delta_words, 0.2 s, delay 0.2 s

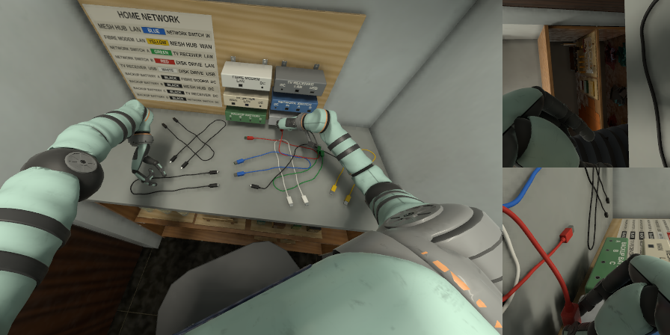R 151 500 545, 0 76 65, -99 -8 8, 4, tips 12 26 105, 14 48 106, 6 37 55. L -282 488 272, 58 75 -31, 47 0 88, 16, tips 12 -19 105, 13 -59 105, 6 -36 63. Base. Head -22 50. Camera 570, 4 83 55, 100 -4 0

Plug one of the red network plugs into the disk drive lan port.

R right 1 down 1 away 3 tipaway 0 close 4t502528488i505473487m500501498 L right 0 tipaway 0 open 1i500500500m500500500 B500500500 E501500
